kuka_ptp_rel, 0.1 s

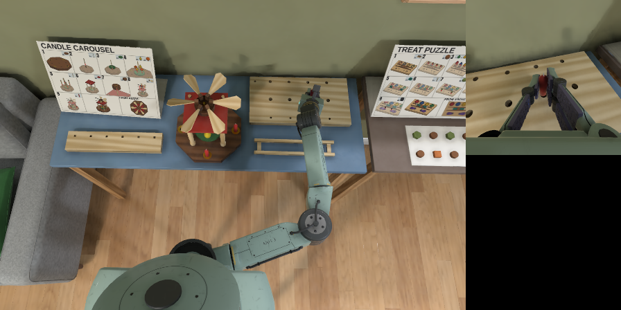R joints 77 94 -96 81 -113 34 34, 895 -408 84, 79 -21 -57, -26 -97 0, 12. Torso joints 575. Base. Camera 215 -109 1236, 33 1 -94, 2 -100 0

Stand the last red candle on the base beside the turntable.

PTP_REL {A1 1.07, A2 3.05, A3 0.58, A4 1.96, A5 2.37, A6 0.93, A7 0.63}
GRIP(6.6)
SET_torso({t1 -2.9})
